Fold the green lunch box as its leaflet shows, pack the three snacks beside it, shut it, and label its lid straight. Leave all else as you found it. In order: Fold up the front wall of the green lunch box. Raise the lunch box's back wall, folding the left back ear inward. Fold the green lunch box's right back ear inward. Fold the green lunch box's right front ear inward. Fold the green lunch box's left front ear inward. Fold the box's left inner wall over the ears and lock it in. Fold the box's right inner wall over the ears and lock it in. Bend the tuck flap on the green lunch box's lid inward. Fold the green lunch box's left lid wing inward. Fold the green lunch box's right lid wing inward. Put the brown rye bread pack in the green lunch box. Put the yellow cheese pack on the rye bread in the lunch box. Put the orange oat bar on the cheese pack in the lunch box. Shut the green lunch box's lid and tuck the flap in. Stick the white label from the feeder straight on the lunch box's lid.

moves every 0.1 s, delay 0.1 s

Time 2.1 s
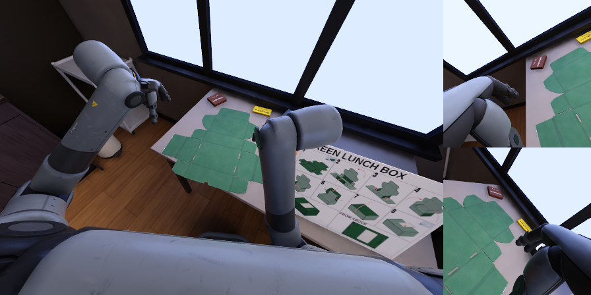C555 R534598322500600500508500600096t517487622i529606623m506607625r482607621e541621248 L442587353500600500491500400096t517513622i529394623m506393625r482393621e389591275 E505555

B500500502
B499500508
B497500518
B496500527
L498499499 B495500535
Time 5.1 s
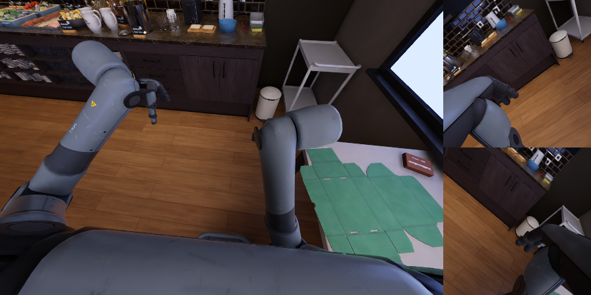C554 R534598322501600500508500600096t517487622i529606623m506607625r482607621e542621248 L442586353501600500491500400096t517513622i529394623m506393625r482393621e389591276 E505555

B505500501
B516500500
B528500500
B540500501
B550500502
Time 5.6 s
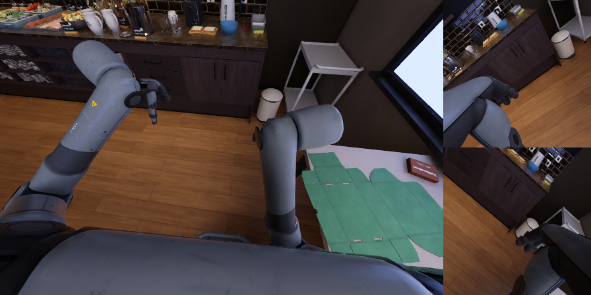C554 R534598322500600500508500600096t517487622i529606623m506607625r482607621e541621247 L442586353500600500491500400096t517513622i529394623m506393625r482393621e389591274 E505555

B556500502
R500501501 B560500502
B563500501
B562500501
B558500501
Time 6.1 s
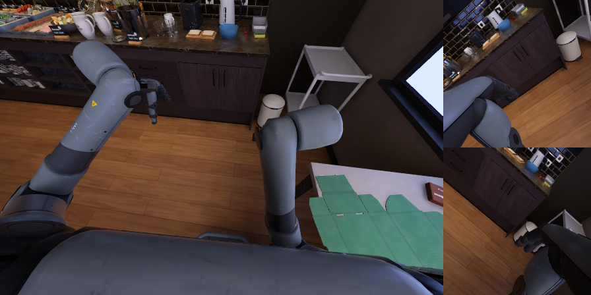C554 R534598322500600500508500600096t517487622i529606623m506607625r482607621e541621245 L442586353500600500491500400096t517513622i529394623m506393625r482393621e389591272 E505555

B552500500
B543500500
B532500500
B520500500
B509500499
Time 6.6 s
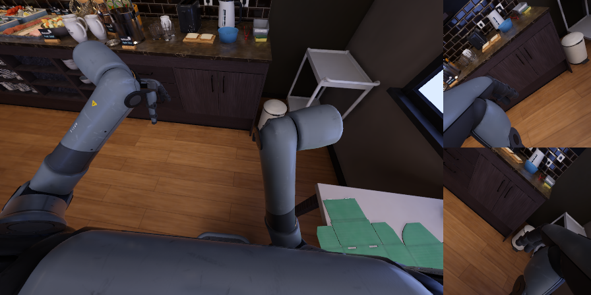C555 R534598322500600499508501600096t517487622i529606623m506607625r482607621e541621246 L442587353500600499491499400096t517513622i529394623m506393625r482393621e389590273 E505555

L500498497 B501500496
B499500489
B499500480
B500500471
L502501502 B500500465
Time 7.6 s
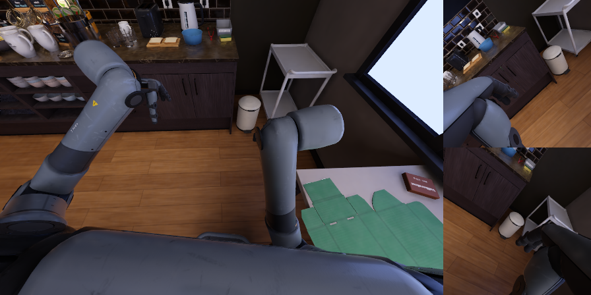C554 R534598322500600500508500600096t517487622i529606623m506607625r482607621e541621249 L443586353501600500491500400096t517513622i529394623m506393625r482393621e388591273 E505555

B500500433
B500500429
B500500426
B500500423
B500500420
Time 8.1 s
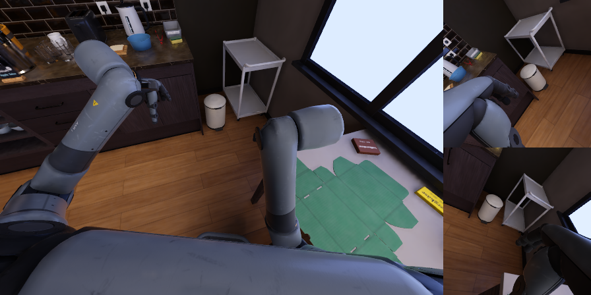C555 R534598322500600500508500600096t517487622i529606623m506607625r482607621e540621250 L443586353500600500491500400096t517513622i529394623m506393625r482393621e388591272 E505555

R501500500 B500500418
B500500416
B500500416
B499500416
B499500417
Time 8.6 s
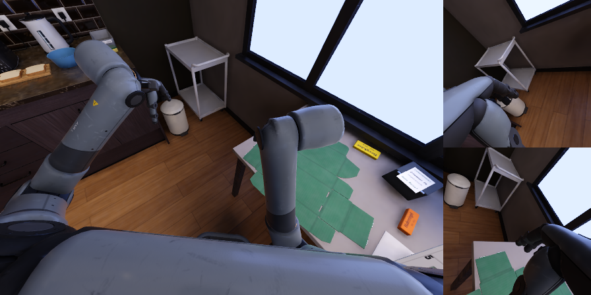C555 R534598322500600500508500600096t517487622i529606623m506607625r482607621e540621250 L443586353500600500491500400096t517513622i529394623m506393625r482393621e387590272 E505555

B500500419
B500500421
R500500500 B500500424
B500500426
B500500430
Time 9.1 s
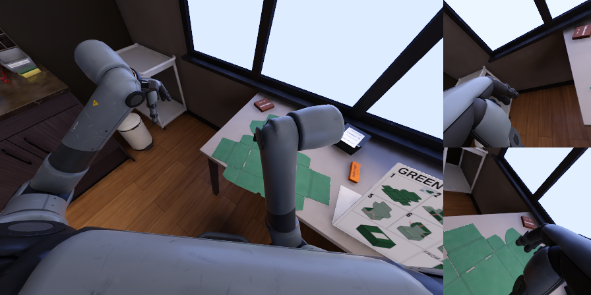C555 R534598322500600500508500600096t517487622i529606623m506607625r482607621e541621249 L443586353500600500491500400096t517513622i529394623m506393625r482393621e388590272 E505555

B500500435
B500500441
R499500500 B500500447
B500500453
B500500458
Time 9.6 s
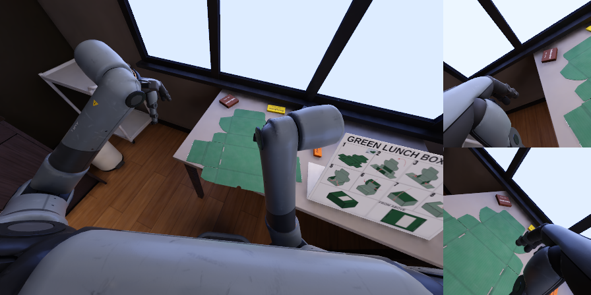C555 R534598322500600500508500600096t517487622i529606623m506607625r482607621e541621249 L443586353500600500491500400096t517513622i529394623m506393625r482393621e388590274 E505555

B500500464
L499500499 B500500471
B500500479
R499499500 B500500486
R498499500 B500500493
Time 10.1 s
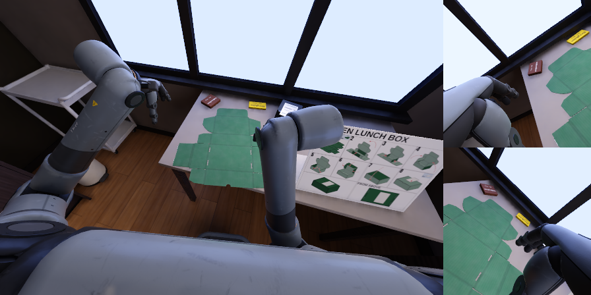C555 R534598322500600500508500600096t517487622i529606623m506607625r482607621e541621248 L442586353500600500491500400096t517513622i529394623m506393625r482393621e389591275 E505555

R499500500 L499500500
hold
hold
hold
E497499
E479490
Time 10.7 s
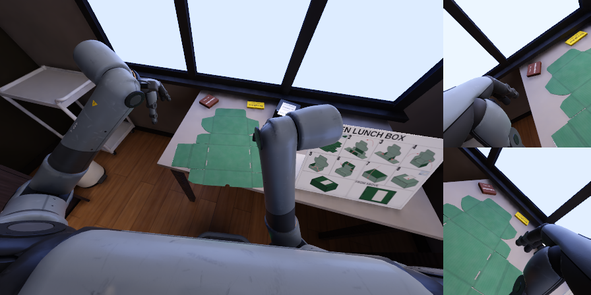C555 R534598322500600500508500600096t517487622i529606623m506607625r482607621e541621248 L442586353500600500491500400096t517513622i529394623m506393625r482393621e389591275 E505555

E452478
E431468
E429467
E449477
hold
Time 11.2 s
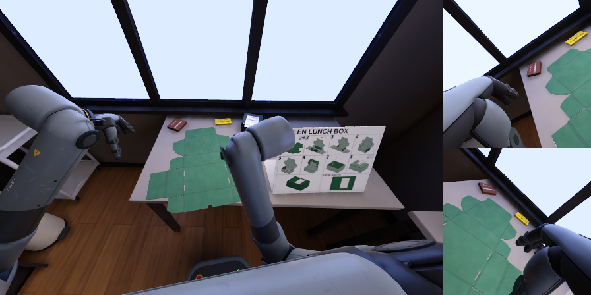C547 R508600327500600500481500598096t517487622i529606623m506607625r482607621e535623258 L411589332500600500518500402096t517513622i529394623m506393625r482393621e381593243 E489547

hold
hold
hold
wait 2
R496505504501492500500t500502501i500498501m500498500r500498500e514502505 L515516495501503500500t500498501i500502501m500502500r500502500
R491510508502484499500t500505502i500497501r500495500e522503507 L529532489503505501500t500495501i500503501r501506500
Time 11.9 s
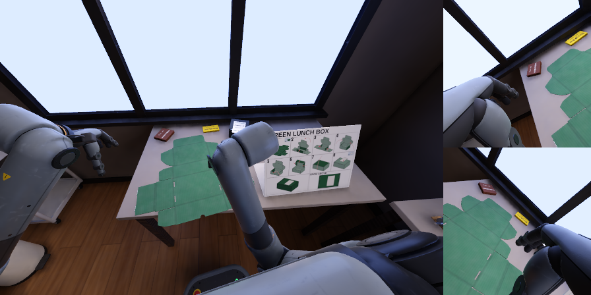C546 R502601328501600500475500597096t517487622i529606623m506607625r482607621e533624260 L405589327500600500524500403096t517513622i529394623m506393625r482393621e381593235 E486546

R491511510502482499500t500519504i499490503m500494501e520502506 L534537487504506501500t500481504i499510503m500506501
R491511510502482499500t500503501i500497501m500496500r500497500e525500509 L534537487503506501500t500498501i500503501m500504500
R489511510503481499500t500501500i500497500m500496500r500497500e533499513 L533539487503506500500t500499500i500504500m500505500r500504500e525528477
R489511510503481500500t500497499i500499499m500496500r500495500e535497516 L534539487503506500500t500501499m500504500r500505500e549547477
R490512510502482500500i500498499m500496500e530496515 L535537487503506500500t500499499i500502499m500504499r500505500e550541474
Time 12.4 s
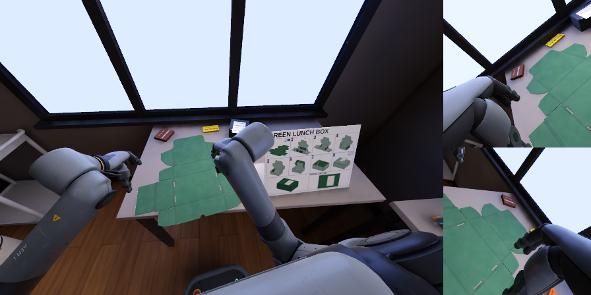C546 R497607333502600504445498583088t517496624i528600626m506601625r483601621e547624266 L422609320500600506514506401089t517505624i528401626m506399625r483400621e388604223 E486546

R491511510502482500500t500503501i500499500m500499500r500495500e519496510 L535536487503505501500t500496500i500503500m500505500r500505500e532520472
R490511510502481500500t500518502i499491502m500495500r500496500 L535535488503504501500t500495499i500504500m500505500r500504500
R489512509502482499500t500503500i500495500m500496500r500496500 L535534488503504501500t500498499i500505500m500505500r500505500
R489512510503482499500t500498498i500498499r500496500 L537532490502502500500t500497500m500505500r500505500
R490511510503481500500t500495498i500501499m500496500r500495500 L541530492501500500500t500495500i500504500m500505500r500505500
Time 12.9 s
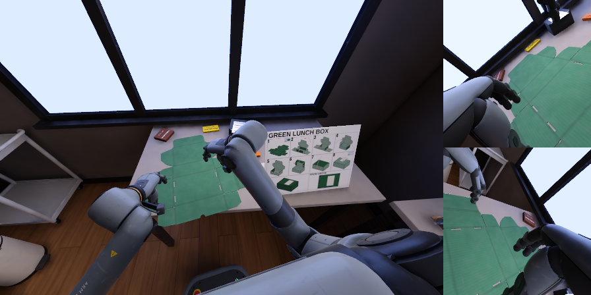C546 R491613338501600508419497559071t517506626i528592626m506595625r483594621e557622272 L441628314499599512505512401077t517500624i528406625m506406625r483407621e405616209 E486546

R491511510502482500500i500497500m500496500 L545527494501498500500i500504500m500505500r500505500
R491511510502482499500t500503500m500495500r500495500 L546524495501497500500t500494500i499507500m500505500r500505500
R490511510502482499500t500504500i500496500m500495500 L546522496501496500500i500504500m500505500r500505500
R489512510502482500500i500497500m500495500r500495500 L546521497500494500500t500494500i499506500m500505500r500505500
R490513510502482500500t500504500i500497500m500495500 L546520497500494500500t500496500m500505500r500505500e531509510
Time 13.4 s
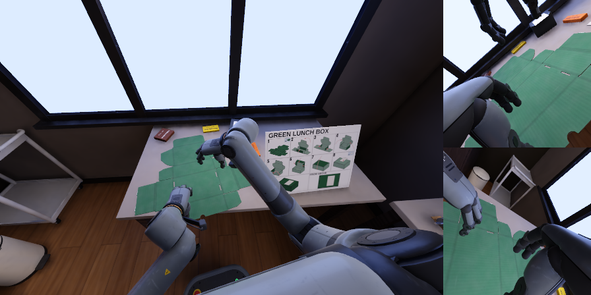C546 R486620344499599512404496527070t517503624i527589625m506589625r484587621e559619279 L465642311498599514510514402063t517493624i527414625m506414625r484415621e419622208 E486546

R490514510502482499500t500506500i500497500m500495500r500495500 L543518498500495500500t500497500i500504500m500505500r500505500e527507510
R490516510502482499500t500504500i500497500m500495500 L526511499500497499500t500496500i500505500m500505500e517504506
R489519509503482500500t500505500i500497500m500495500r500495500 L508504499500499499500
R489526509503482500500i500497500m500495500 Lt499496500
R490535508502484499500t500504500i500496500 Lt500493499i500504499m500503499
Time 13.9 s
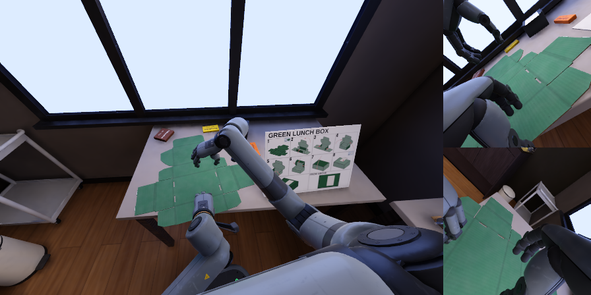C546 R480629349495599515400497492058t517509624i527585625m506582625r484581621e558616286 L482650310497599514518514403050t517488624i527421625m506421625r485421621e431625212 E486546

R494544505501490499500t500504500i500496500e495501499 Lt501485498i499509499m500505499
R498546502t500504500i500496500e497506491 Lt500499500i500501500m500501500
R501529500t500509499i500496499m500497499e500505492 Lt499504501i500497501m500498501
R501509500t501518497i499490498m500495498 Lt499508501
R500500500t500499500i500499500m500501500 L500499500
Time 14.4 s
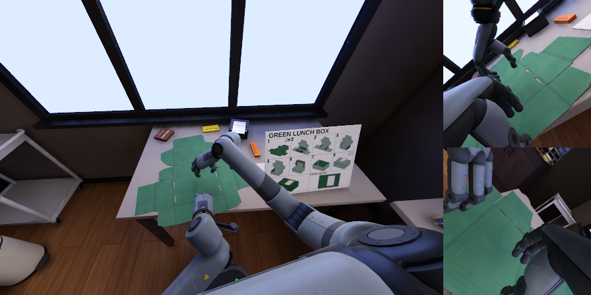C546 R477649352494599516403498477047t517515624i526579625m506578625r485579621e557616286 L482650309498599514518514403040t517481623i526424625m506423624r485421621e431625211 E486546

Rt500494501
R500501500 L500500500501500500500t500502500i500498500m500498500r500499500
R499507500i500502500m500501500 L501503500506500501500t500501500
R497514500500499500500 L503506500511500502500t500501500
R497518499 L503507500513500503500t500502500i500498500m500499500r500498500
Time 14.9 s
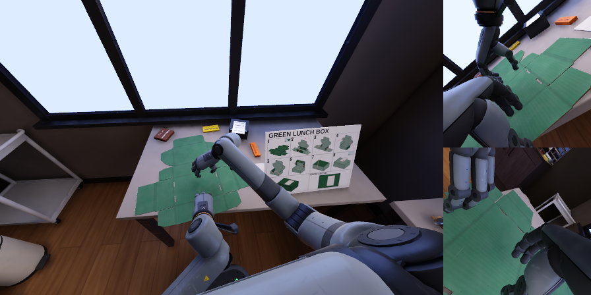C546 R477651352494598516403498477047t517515624i526578625m506579625r485579621e557616285 L482650310497598518518518403048t517486624i526421625m506421625r485421621e430625211 E486546

R497517500 L503507500513500503500m500498500r500498500
R499511500 L504507500513500502500t500502500i500498500r500498500
R500503500 L504506500512500502500
L502504499508500501500r500499500
hold
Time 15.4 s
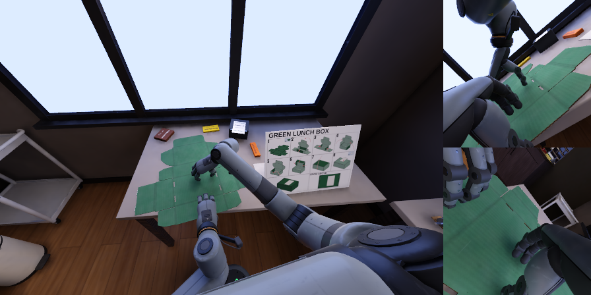C546 R476657352494598516403498476047t517515624i526578625m506578624r485579621e556617285 L484653311492591541517541411052t516488624i527419625m506418625r484418621e426624208 E486546

hold
hold
R500501500
R500504500
R500506500
R500507500
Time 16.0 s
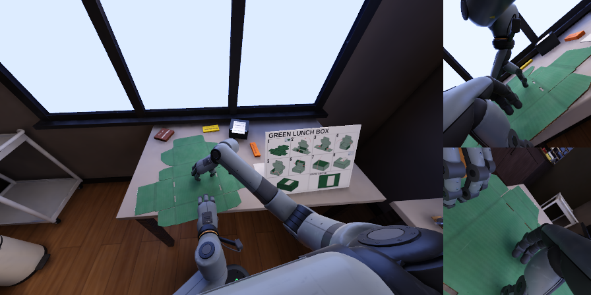C546 R476658352494598516403498476047t517515624i526578625m506578624r485579621e556617285 L484653311492590543517544412053t516488624i527418625m506418625r484418621e425623208 E486546

R500508500
R500511500
R501512500t500501499
R501512500
Rt500502500
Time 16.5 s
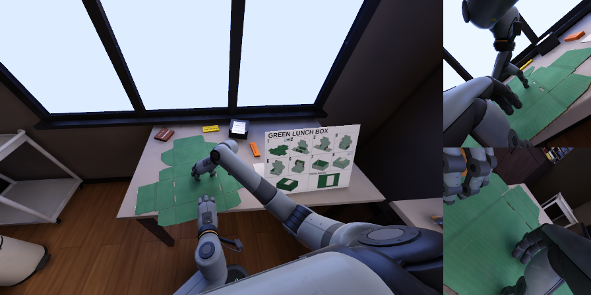C546 R476659353494598517403498476048t517513624i526577624m506578624r485579621e555617286 L484653311492590543517544412053t516488624i527418625m506418625r484418621e425624209 E486546

R501512500499500500500t500503500i500502501
hold
R501514501t500504500i500503501
R501516501
R501517501t500505500
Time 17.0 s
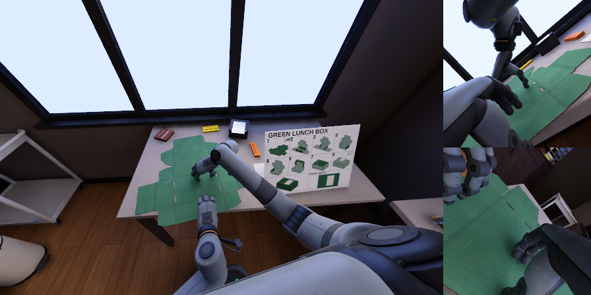C546 R475659353493598517403497476048t517513623i526577624m506578624r485579621e555617286 L484653311492590543517544412053t516488624i527418625m506418625r484418621e425624209 E486546

R501518501
Ri500504501
R501519501t500506501
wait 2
Rt501506500i500505501 L497511503507500502500t500502500i500498500m500498500r500499500
L496519504514500503500t500499500i500500499m500501500r500501500
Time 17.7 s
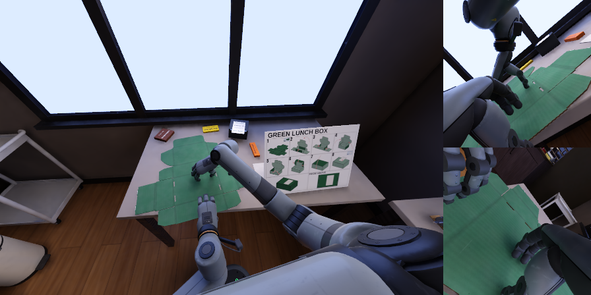C545 R475659353493598517403497476048t516514624i526577625m506578624r485579621e555617286 L484653312491589545517546413053t516488624i527418625m506418625r484418621e425624209 E486546

L496513508514501502500i500501500m500501500
L495502512511501502500t500497500i500502500m500503500r500503500
Rt501507499 L496489511507500501500t501496500i500502500m500501500r500503500
L497479510504500500500t501484498i499509499m500505499r501506500
Ri501506500 L495475516t502470494i499516498m500508498e497500507
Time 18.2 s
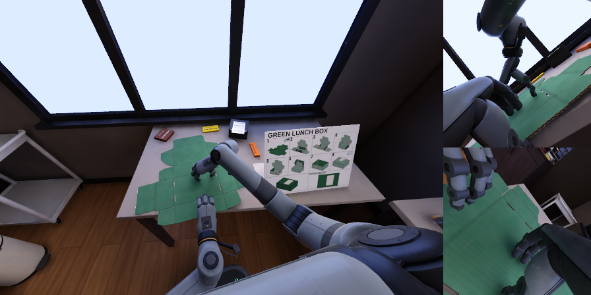C545 R475659353493598517403497476048t517514624i526578625m506578624r485579621e555617286 L482654315488577563515564424052t516488624i527420625m506420625r485421621e421623212 E486546

L492476524t503464491i499517497m500509498r500503500
Rt501507500 L488477528t500505501i500495501m500498501r500498500
R499519500 L484479528t500517502
L475485525t499523503
L464494523t498512500m500498500
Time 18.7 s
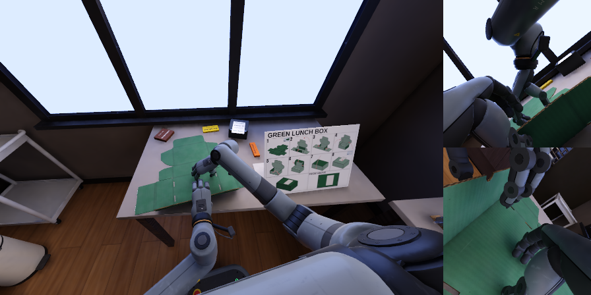C545 R475659353493598517403497476047t517515623i526579624m506578624r485579621e555617286 L477641326489576564514565425045t519486624i526424625m506423625r485422621e419623217 E486546

L459500525
L460506526t497497500
L465513525499499501500t497493500
L472517522t496490500e487495510
Ri500504501 L482513515t496489500
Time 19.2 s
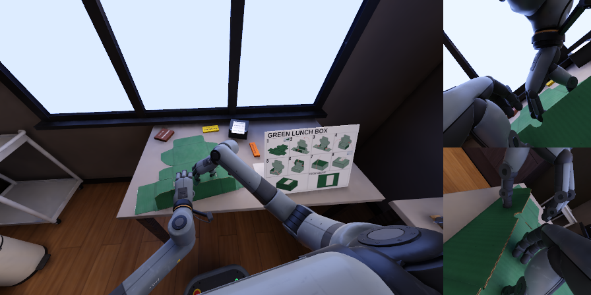C545 R475659353493598518403498477047t517515623i526579624m506578624r485579621e555617286 L459643337488577563515564425056t518495624i526422625m506422625r485422621e411620220 E486546

L491507506t497488500
R500520499i500502501 L498499494t497488500
L502492484t497488499
R501520500i500502501 L506490476t499491499
Ri500502501 L508492473
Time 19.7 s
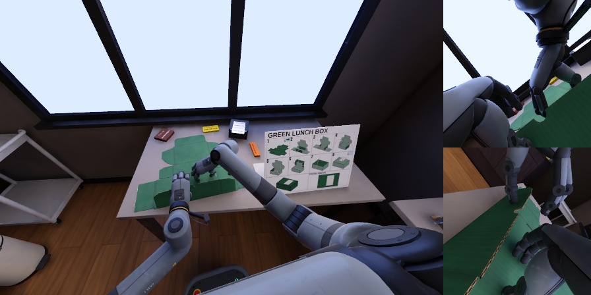C545 R475659353493598518403497477048t517515624i527580625m506578624r485579621e555617286 L458640332488577563514564425044t515483623i526422625m506422625r485422621e408619218 E486546

Rt501506501 L509496471t501497500
L508500473500500500500e496494481
Ri500501500 L505502484t502503501e496495489
R501521500 Lt502505501e499498496
Rt501505499 Lt501505500
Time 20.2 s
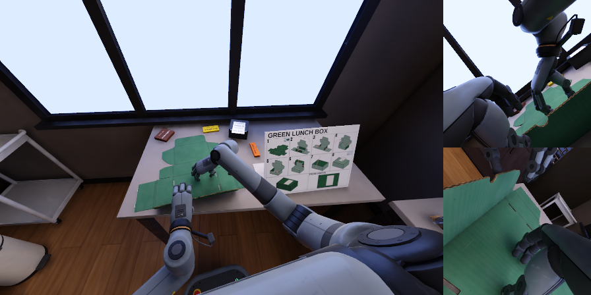C545 R475659354493598518403498477047t517515624i527580625m506578624r485579621e555617286 L462638319487576564514565425042t516481623i526422625m506422625r485422621e408617208 E486546

L499502504
Ri500500501
hold
L499502504
Rt502506500i500499500 L498503505
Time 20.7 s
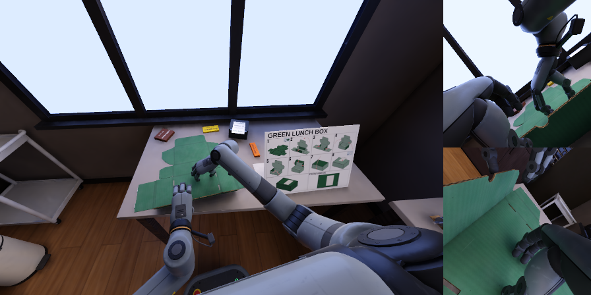C545 R475659353492598517403497476048t517515624i527580625m506578624r485579621e555617286 L462639319487576563514565425046t516485623i526422625m506422625r485422621e408617208 E486546

L498503506
hold
L499502503
R501521499
Ri500498500 L499502503t500499500i500502500
Rt502506500 L498504503497500499500t500497500m500501500r500502500
L498507503493499498500t501489499i499506499m500503500r500505500
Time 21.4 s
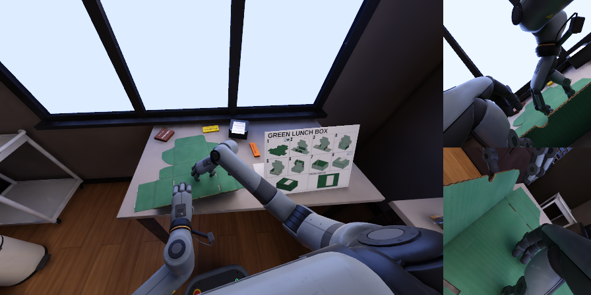C545 R475659353493598518403497477048t517515624i527579625m506578624r485579621e555617286 L462639319487576563514565425046t516485623i526423625m506422625r485422621e408617208 E486546

Ri500498500 L498509503491499498500t500496500i500503500m500505500
L498510503491499498500t500496500i500504500m500502500r500505500
L498509503491498498500t501492499i499507499m500503499
Ri500498501 L498509503490498498500t500498501i500503500m500504500r500503500
R503520500 L499509503490498498500t500498500i500503500r500504500
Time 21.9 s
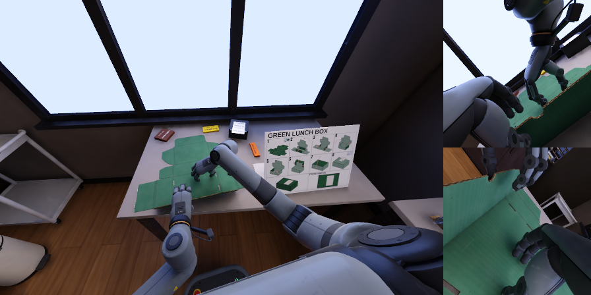C545 R475659353493598518403498477048t516514624i526579624m506578624r485579621e555617286 L461643319489585551518552417033t517477623i526429625m506426624r485428621e411618208 E486546

Ri500498501 L499509504491499498500t499500501m500504501
L498508503493499499500t500497500i500504500m500505500r500504500
Rt502507500i500497500 L499505503496499499500t500497500m500505500r500504500
L499503503t500496500i500505500m500505500r500505500
L499502503499500500500t500498500i500501500m500501500
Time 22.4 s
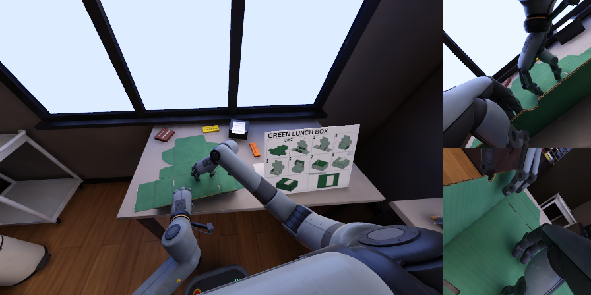C545 R475659353493598518403497476048t517515624i526579625m506578624r485579621e555617286 L461647318491592539521540411023t517473624i525434625m506433625r486433621e413620209 E486546

Rt503507500 Lt500492498i500504499m500502499r500505500
L500501503499500500500t500499500i500503500m500503500r500502500
Lt500499500i500501500m500501500r500502500
Lt501492498i500504499m500502499
Ri500496500 L499502503t500500501i500502500m500502500
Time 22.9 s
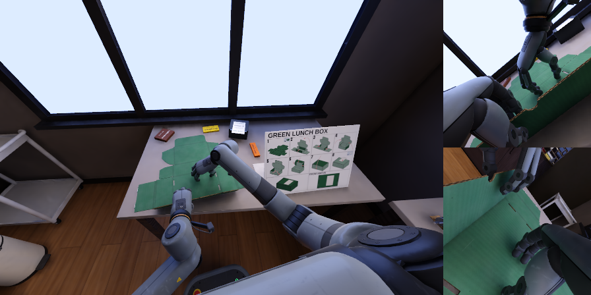C545 R475659353493598518403497476048t517515624i526579625m506578624r485579621e555617286 L461647318491592538521539410014t517468623i525438624m506437624r486439621e414620210 E486546

Rt503508499 Lt500498500i500502500m500501500
Lt501492497i500505498m500503499
Lt499500500i500499500m500499500
Rt503508500 Lt500495499i500502500m500501500r500503500
Lt501491497i500504499m500503499r500504500
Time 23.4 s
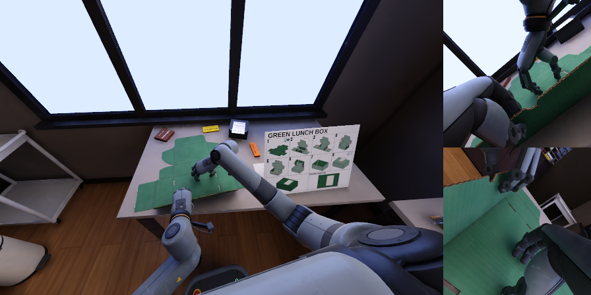C545 R475659353493598518403497476048t517514623i526579625m506578624r485579621e555617286 L461647318491592538521539410004t518462622i524443623m506439623r486439621e414620210 E486546

Lt502482493i499510496m500506498r500502500
R501520500t503508500i500495500 Lr500502500
L499501503i499509496m500503499r500502500
Rt503509500 Li499510497
Lt502486494m500503499r500504499
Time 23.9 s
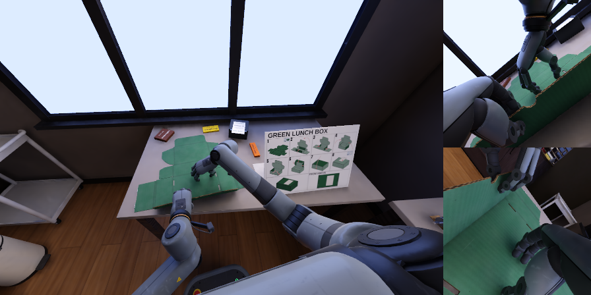C545 R475659353493598518403497476048t517514624i526579625m506578624r485579621e555617286 L461647318491592538521539410000t517458621i524444623m506443623r487443621e413620210 E486546

Li499511496
hold
Rt503510500 Lt502485494m500503499
hold
hold
R502521500
Ri500495500
Rt503510499
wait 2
R502513500t503509499i500496500m500501500r500501500
R502506500t503508499i500497500m500503500r500502500 L498502501
R502498499i500498500 L493502495
R500492498t502502500m500501500 L487502488500501500500
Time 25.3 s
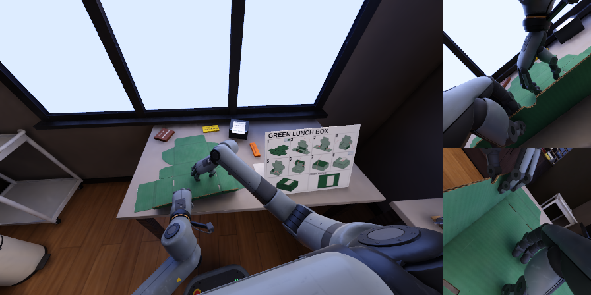C546 R475659352493598517403497476044t518519623i526579625m506579624r484580621e556617285 L461647318491592538521539410000t517458621i524444623m506443623r487444621e414620208 E486546

R489491495t499492501i500504500m500503500r500504500 L485501484e483488484
R478496491500501500500t498493501i500502500m500499500r500499500 L483500484
R473500490500502500500t498488500i501508500m500505500r500504500 L479501486499501500500
R472501490t498496500i500502500m500499500r500499500 L476501489
R472501489500502500500t499492500i501507500m500505500r500505500 L474501492
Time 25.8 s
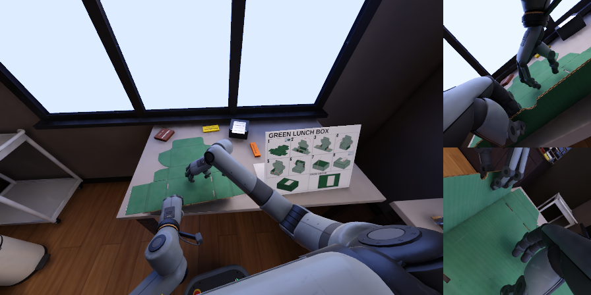C546 R468656349494599516403497478051t518514624i527581625m506582624r484582621e552617285 L453647310492592538520539410000t517458621i524444623m506443623r487443621e405613200 E486546

R473500489t499498500i500501500m500501500r500502500e492497505 L472501493500501500500
R472500489501501500500t500493500i501507500m500507500r499507500e495495510 L470501493t503484494m500504499r500505498
R473501490501502500500t500498500i500502500m500502500r500502500e495494511 L470501494
R473501489t500493500i501507500m500507500r499507500e493494510 L471501494500500500500
R473501490500501501500t500497500i500502500m500502500r500502500e492493511 L471501494
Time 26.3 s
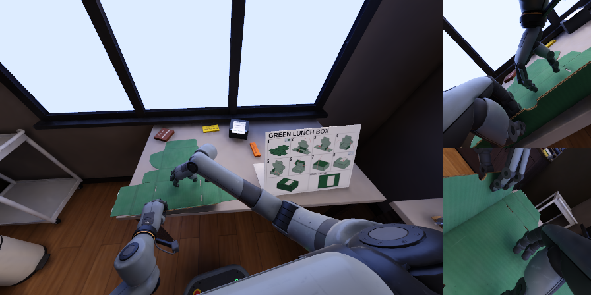C546 R453656343495598517402498481066t517506624i527588625m506588625r484588621e547615288 L437647306493592538518539410000t517459622i524445623m506443623r487443621e395602192 E486546

R472500489500502501500t500493500i501507500m500507500r499507500e490493511 L470501494500501500500
R472500489t500497500i500502500m500503500r500502500e490491513 L471501494
R472500489500501500500t500493500i501507500m500508500r499507500e490488515 L482501496
R475501490t500491499i501506500m500509500r499509500e490487515 Lt503482492i499508497
R485500494500501501500e494492509
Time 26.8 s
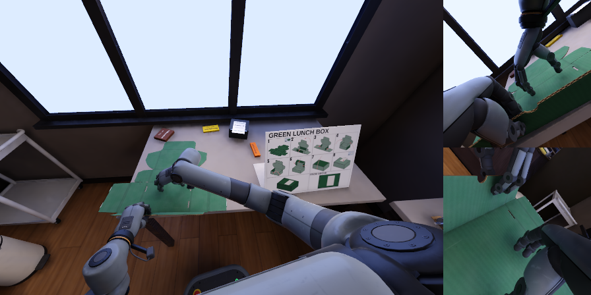C546 R438656337495598517401498483079t516499624i528595625m506595625r483594621e542610296 L424647303494592538516539409000t517459622i524446623m506443624r486441622e389591187 E486546

Ri500505500 L501500501
hold
hold
hold
hold
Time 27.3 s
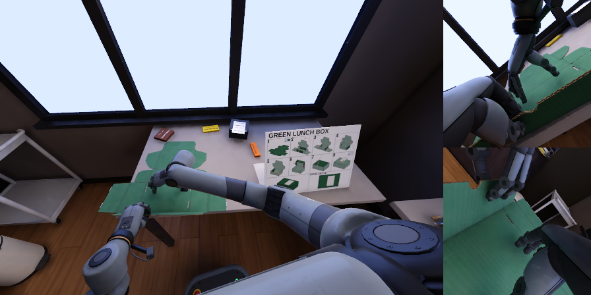C546 R434657336495598517401497484095t516491623i529603624m506602625r482603621e540608298 L424647303493592538516539409000t516459622i524446623m506443624r486441622e389591187 E486546

L500500499
L500499498t505482493i499507498m500505498r501508497
L500499498
hold
hold
R499500501 L500500499500496500500
